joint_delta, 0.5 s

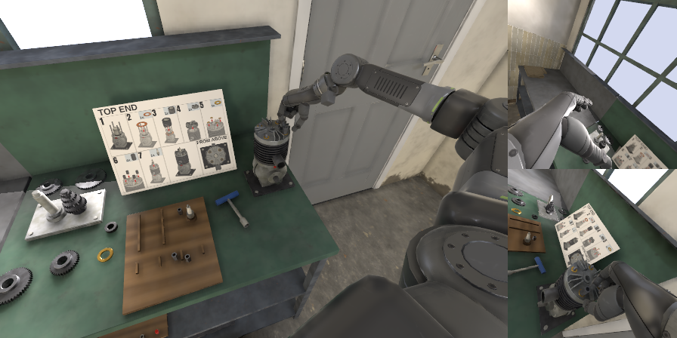R joints 73 79 -74 83 110 -50 -34, 495 -463 1054, 10 5 -99, 86 49 12, 9, tips 15 30 124, 15 66 126, 6 44 74, -10 40 66, -21 39 59. L joints 75 118 -16 132 103 -65 107, 280 353 1432, 71 -55 -43, -62 -78 -3, 96, tips 15 12 123, 21 -106 124, 4 -106 125, -13 -107 122, -28 -104 102. Torso joints 379. Base. Head -34 45. Camera 55 -43 1473, 59 -39 -71, -55 -83 0

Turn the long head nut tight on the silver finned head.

R492518502566466520557499t500500500i500498499m500499500r500500500l500500500 L500500501500501500500500 B500500499 E500500
